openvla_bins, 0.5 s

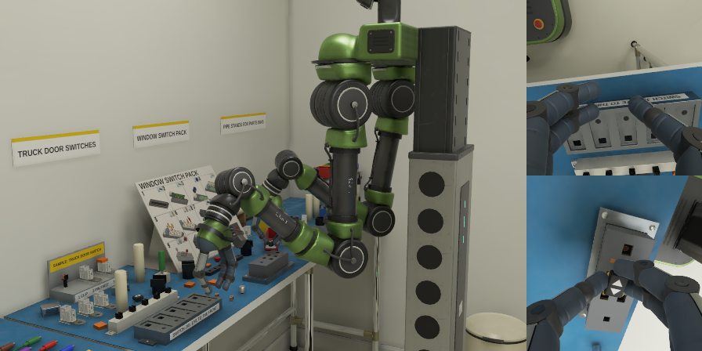R 22 193 1733, 8 99 13, 99 -6 -15, 7, tips 0 -13 145, 12 7 146, -12 15 147. L -109 249 1311, 1 99 16, -65 13 -75, 26, tips 0 22 146, 12 -21 147, -12 -21 146. Base. Camera 545, -1 -99 -16

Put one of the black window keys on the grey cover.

115 147 104 127 123 127 0 128 128 128 128 128 128 128 128 128 128 128 128 128 128 128 53 128 128 128 128 128 128 128 128 128 128 128 128
